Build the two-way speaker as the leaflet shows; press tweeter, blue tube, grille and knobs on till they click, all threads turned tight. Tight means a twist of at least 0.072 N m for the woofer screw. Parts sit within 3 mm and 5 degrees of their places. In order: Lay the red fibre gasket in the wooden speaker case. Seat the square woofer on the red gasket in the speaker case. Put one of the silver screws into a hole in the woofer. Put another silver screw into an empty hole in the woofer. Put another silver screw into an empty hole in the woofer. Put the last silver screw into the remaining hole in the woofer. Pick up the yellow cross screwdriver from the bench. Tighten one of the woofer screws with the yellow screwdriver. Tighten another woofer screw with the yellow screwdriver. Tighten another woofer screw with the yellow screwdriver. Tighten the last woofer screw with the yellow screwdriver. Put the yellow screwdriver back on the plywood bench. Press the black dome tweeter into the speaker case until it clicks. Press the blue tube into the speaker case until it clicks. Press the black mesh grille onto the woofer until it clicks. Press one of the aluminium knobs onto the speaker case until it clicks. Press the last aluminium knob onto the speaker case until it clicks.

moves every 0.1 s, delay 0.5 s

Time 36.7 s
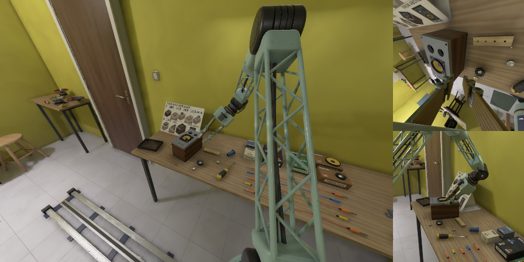C532 R512636438435574481569546444030e556489371 E476532

R526528497513471483500
R524530496510470485500
R523531494509469486500
R520528494507472487500
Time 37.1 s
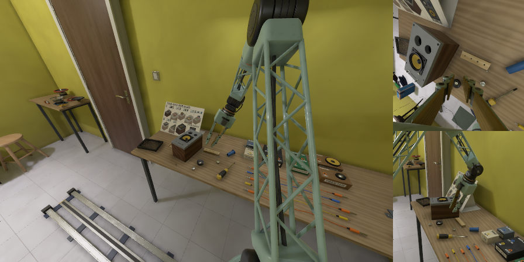C532 R523645437457589486590540480030e551485367 E476532

R515522494505478490500
R509515496503485493500
R503507497
R500502499
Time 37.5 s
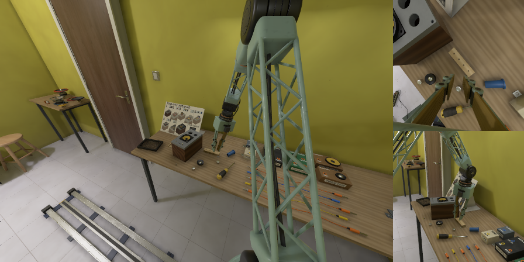C532 R536659436485599494593516534030e546484366 E476532

R500501500500500499500
hold
hold
R501505500500496500491
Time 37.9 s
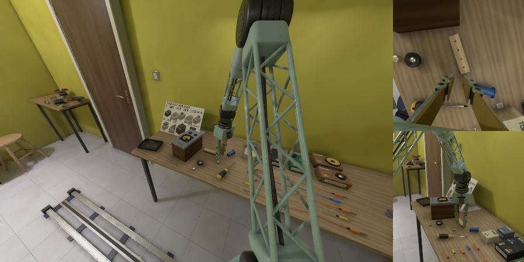C532 R543669434499600499577501564030e543486368 E476532

R501510500500493500500
R501514501500495500500
R501513500
R500508500
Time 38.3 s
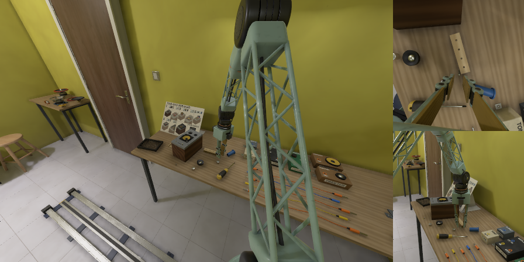C532 R543669434500600500576500565030e543486369 E476532

R500503500501500500479
hold
R500501500
R500501500
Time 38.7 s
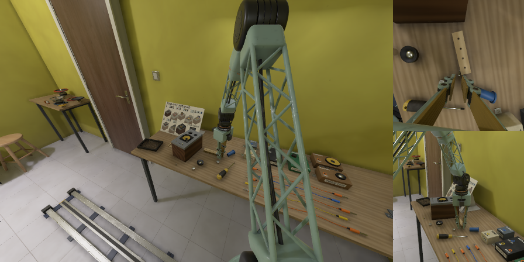C532 R544673434500600500572500570021e543488371 E476532

hold
hold
R500490500
R497479501499498499500
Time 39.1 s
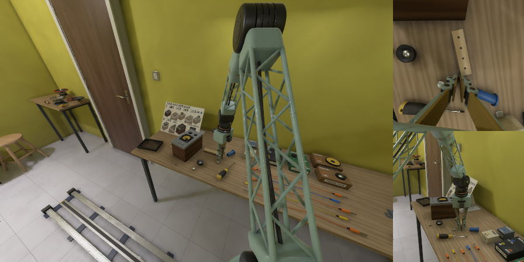C532 R544675434500600500571500570008e543489372 E476532

R485468504497488494500
R472465508494479487500
R465462510493476481500
R465462512494477479500
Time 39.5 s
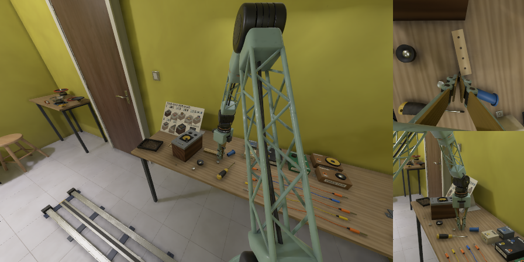C532 R544675434500600500571500570007e543489372 E476532

R465463512495479478500
R465463511495482477500
R465465511497485475500
R465468512498487473500
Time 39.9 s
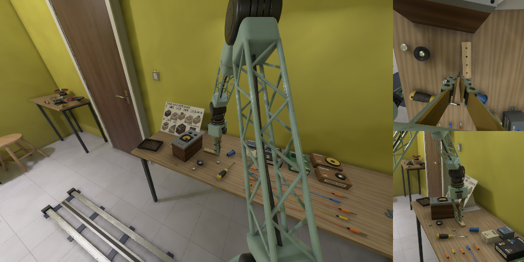C532 R536661436512599497554496584007e535484366 E476532

R463470512499488471500
R461474513501489468500
R459479513502489466500
R460491513502489467500
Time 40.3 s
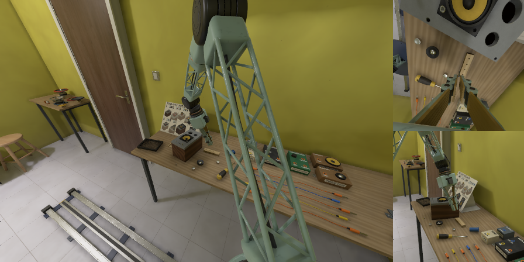C532 R521644440543590497525491596007e512484363 E476532

R463501512502490469500
R469508511502490470500
R474511509500489472500
R483511506500491479500
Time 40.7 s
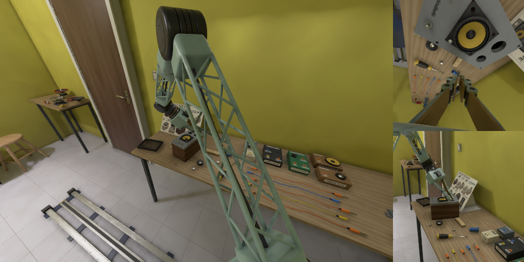C532 R504631446575566507503486599007e487494363 E476532

R493509502
R499506501
R500503500
hold
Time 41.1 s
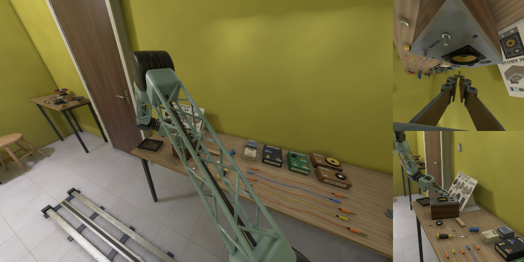C532 R490632451594529519484488598007e461517369 E476532

hold
hold
hold
R500501500
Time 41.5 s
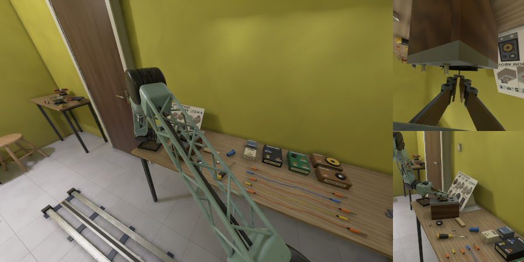C532 R487635452595516525476490597007e452530372 E476532

R500503500
R500505500
R500506500
R500505500
R500505500
